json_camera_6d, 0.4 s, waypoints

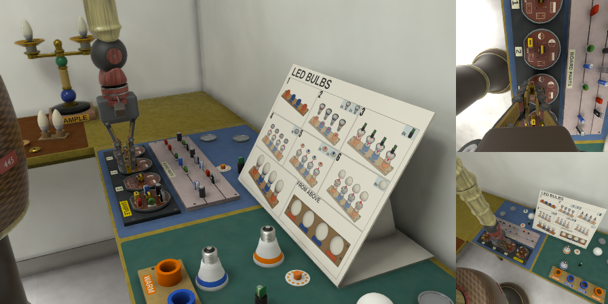R -258 29 1099, 6 92 39, 93 -19 31, 8. Base. Camera 1286, -6 -92 -39
{"arm": {"position": [-0.258, 0.029, 1.099], "rotation": [-0.360, -0.344, 0.867, 0.931, -0.193, 0.311], "gripper": 0.008}, "base": [0.000, 0.000, 0.000]}

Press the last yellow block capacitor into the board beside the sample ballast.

{"arm": {"position": [-0.257, 0.041, 1.104], "rotation": [-0.360, -0.345, 0.867, 0.931, -0.190, 0.311], "gripper": 0.000}, "base": [0.000, 0.000, 0.000]}
